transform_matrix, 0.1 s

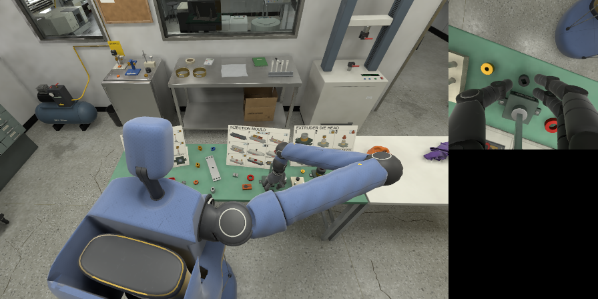R 557 -393 833, 0 0 -100, -48 88 0, 40, tips 0 -32 177, 15 31 178, -15 31 178. Base. Camera -201 -302 2012, 64 19 -74, 25 -97 -3
matrix: -0.877 -0.480 -0.001 0.557 -0.480 0.877 -0.005 -0.393 0.003 -0.004 -1.000 0.833; gripper: 0.040; thumb: 0.000 -0.032 0.177; index: 0.015 0.031 0.178; middle: -0.015 0.031 0.178
base: 0.000 0.000 0.000

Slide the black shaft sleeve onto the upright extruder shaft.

matrix: -0.877 -0.480 0.001 0.557 -0.480 0.877 -0.004 -0.392 0.001 -0.004 -1.000 0.829
